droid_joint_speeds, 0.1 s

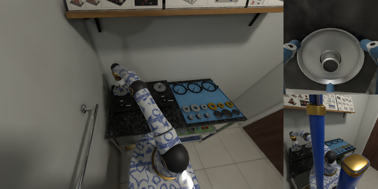R joints -18 68 15 38 -15 75 -37, 656 253 93, 1 -1 -100, 42 91 0, 119, tips 0 -69 147, 60 32 147, -58 32 148. Torso joints 580. Base. Camera 17 141 761, 64 -9 -76, -13 -99 0

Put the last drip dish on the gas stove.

[0.00, 0.00, 0.00, 0.00, 0.00, 0.00, 0.00, 0.14, 0.000, -0.014, 0.000, 0.015, 0.003, 0.000, -0.016, 0.003, 0.000, 0.000, 0.000, 0.000, 0.00]
